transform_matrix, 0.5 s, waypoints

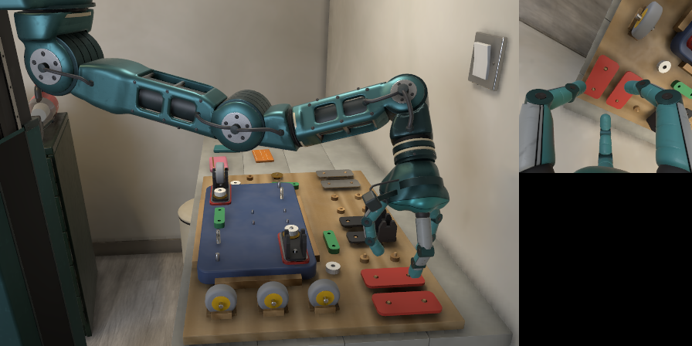R 673 -166 919, 0 0 -100, -15 99 0, 65, tips 0 -41 152, 35 20 152, -35 20 152. Base. Camera 497 -789 1323, -8 91 -40, 100 8 -1
matrix: -0.989 -0.146 0.000 0.673 -0.146 0.989 0.000 -0.166 0.000 0.000 -1.000 0.919; gripper: 0.065; thumb: 0.000 -0.041 0.152; index: 0.035 0.020 0.152; middle: -0.035 0.020 0.152
base: 0.000 0.000 0.000

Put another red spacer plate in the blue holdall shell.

matrix: -0.991 -0.137 0.000 0.673 -0.137 0.991 0.000 -0.166 0.000 0.000 -1.000 0.858
base: 0.000 0.000 0.001
